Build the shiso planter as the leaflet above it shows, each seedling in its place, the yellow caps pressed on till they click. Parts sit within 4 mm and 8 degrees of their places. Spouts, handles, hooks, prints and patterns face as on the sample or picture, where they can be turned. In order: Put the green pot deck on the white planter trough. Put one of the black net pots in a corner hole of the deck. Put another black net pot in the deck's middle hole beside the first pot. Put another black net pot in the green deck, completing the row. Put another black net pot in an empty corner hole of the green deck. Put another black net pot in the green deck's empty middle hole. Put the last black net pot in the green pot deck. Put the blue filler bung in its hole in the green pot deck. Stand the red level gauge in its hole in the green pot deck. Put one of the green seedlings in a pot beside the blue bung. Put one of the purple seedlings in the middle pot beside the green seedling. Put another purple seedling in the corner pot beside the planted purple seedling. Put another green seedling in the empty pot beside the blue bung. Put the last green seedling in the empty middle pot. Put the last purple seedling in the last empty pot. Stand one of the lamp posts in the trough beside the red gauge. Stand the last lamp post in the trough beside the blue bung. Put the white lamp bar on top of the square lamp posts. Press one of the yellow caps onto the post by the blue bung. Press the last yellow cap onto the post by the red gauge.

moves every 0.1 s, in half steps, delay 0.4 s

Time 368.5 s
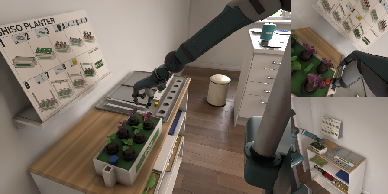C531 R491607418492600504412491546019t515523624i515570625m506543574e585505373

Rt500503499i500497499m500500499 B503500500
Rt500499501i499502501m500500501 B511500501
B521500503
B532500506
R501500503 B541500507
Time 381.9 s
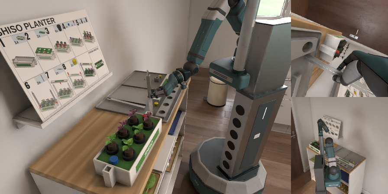C531 R500613447408537512487500401005t515532624i515560626m506544571e591516495

R502444501m500500497
R500430500m500500497
R500424500499500504500
R499430502498500506500
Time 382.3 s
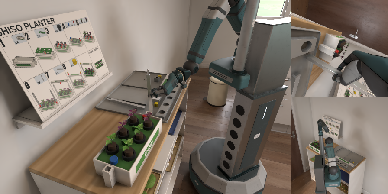C531 R500612447408537512487500401004t516533625i516559626m506544570e592515495

R499442502498500506500
R500456500499500508500
R500468500499500510500
R500482500497500508500
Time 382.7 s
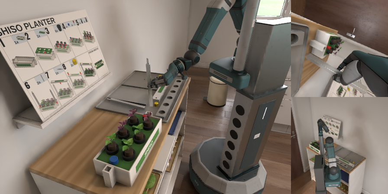C531 R500598447408537512487499401004t516533624i516560626m506544566e600507500

R500492500498500506500
Rt499507498m500500499
R502500501
hold
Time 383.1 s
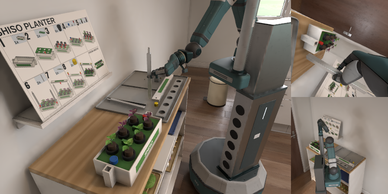C531 R500587447406531511488497401004t516533624i516560626m506544566e604504503

hold
hold
B497500498
B488500492
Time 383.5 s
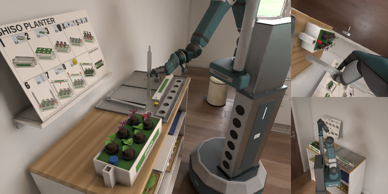C531 R500586447405529510488496401004t515533624i516560626m506544565e604504502

B475500486
B462500485
B451500482
R500500500 B443500474
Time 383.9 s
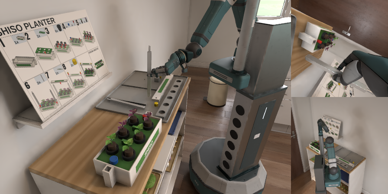C531 R500586448405529511487496401004t515533624i516560626m507544565e604504502

B439500470
B437500467
B439500466
B444500467
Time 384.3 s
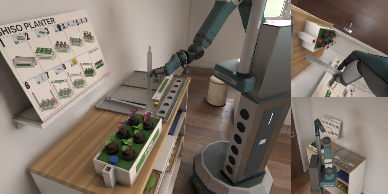C531 R501586445406529518480496402004t515533624i516560626m507544565e609504492

B452499470
B462499475
B473499481
R499498502 B486499489
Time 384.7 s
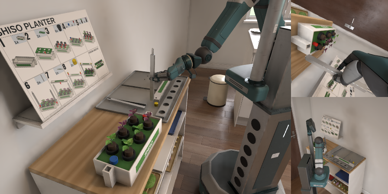C531 R504586436409529529469496405004t515533624i516560626m507544565e616504471

hold
R501500503
hold
hold
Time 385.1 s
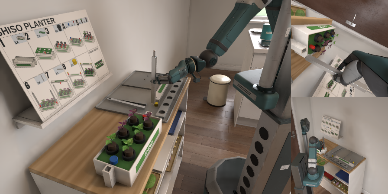C531 R505586430411529536462496408004t515533624i516560626m507544565e619504456

hold
hold
R495500496 B500500500
R487500489502498501500
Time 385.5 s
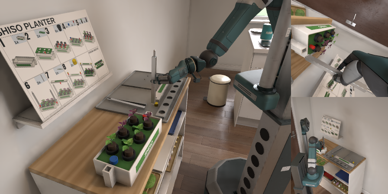C531 R505586431411529536462496408004t515533624i516560626m507544565e619504456

R477506481503498499500
R472510477503496499500
R477518481
R488522487
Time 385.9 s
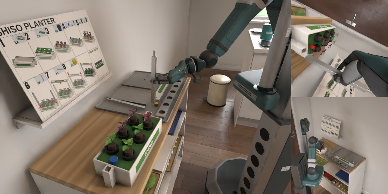C531 R504586431411529536462496408004t515533624i516560626m507544565e619504456

R496518494
R501512498
hold
R503502499
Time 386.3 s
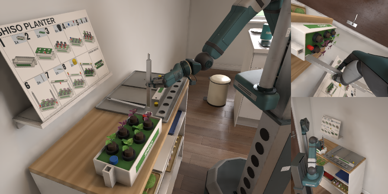C531 R499589427411529534463498407004t515533624i516560626m507544565e615507454

hold
R500500500
hold
hold
